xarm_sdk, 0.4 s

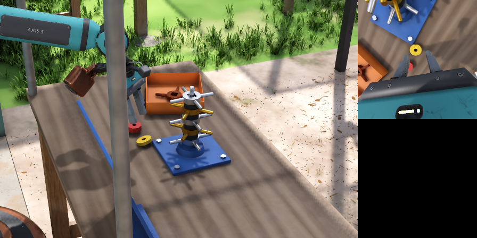R 564 -186 98, 20 -23 -95, -75 -66 0, 44. Camera 103 -1528 951, 34 78 -52, 92 -40 1
arm.set_servo_cartesian([563.9, -185.6, 98.1, 179.9, -18.0, -48.8])
arm.set_gripper_position(336)

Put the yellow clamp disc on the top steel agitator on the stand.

arm.set_servo_cartesian([568.6, -185.0, 52.9, 180.0, -17.3, -30.1])
arm.set_gripper_position(429)
